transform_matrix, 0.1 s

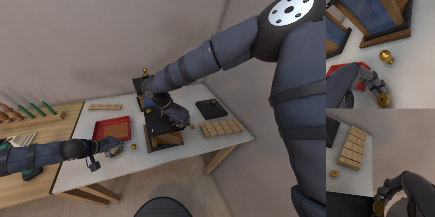R 444 -67 178, 1 0 -100, -19 -98 0, 20, tips 15 29 124, 24 65 125, 6 64 125, -10 43 56, -22 42 51. L 379 245 15, 0 0 -100, -77 63 0, 19, tips 15 -29 124, 24 -62 125, 6 -64 125, -10 -43 57, -21 -42 52. Base. Head 0 45. Camera 131 2 590, 71 0 -70, 0 -100 0
right matrix: 0.981 -0.191 0.006 0.444 -0.192 -0.981 0.003 -0.067 0.006 -0.004 -1.000 0.178; gripper: 0.020; thumb: 0.015 0.029 0.124; index: 0.024 0.065 0.125; middle: 0.006 0.064 0.125; ring: -0.010 0.043 0.056; little: -0.022 0.042 0.051
left matrix: -0.633 -0.774 0.001 0.379 -0.774 0.633 -0.003 0.245 0.001 -0.003 -1.000 0.015; gripper: 0.019; thumb: 0.015 -0.029 0.124; index: 0.024 -0.062 0.125; middle: 0.006 -0.064 0.125; ring: -0.010 -0.043 0.057; little: -0.021 -0.042 0.052
base: 0.000 0.000 0.000
head: 0.001 0.782

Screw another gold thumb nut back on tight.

right matrix: 0.982 -0.191 0.003 0.445 -0.191 -0.982 0.007 -0.068 0.001 -0.007 -1.000 0.178; gripper: 0.025; thumb: 0.014 0.026 0.124; index: 0.024 0.067 0.125; middle: 0.006 0.066 0.125; little: -0.021 0.041 0.051
left matrix: -0.633 -0.774 0.001 0.379 -0.774 0.633 -0.002 0.244 0.001 -0.002 -1.000 0.015; gripper: 0.004; thumb: 0.016 -0.038 0.122; index: 0.023 -0.057 0.124; middle: 0.006 -0.061 0.124; little: -0.021 -0.041 0.051
head: 0.002 0.783
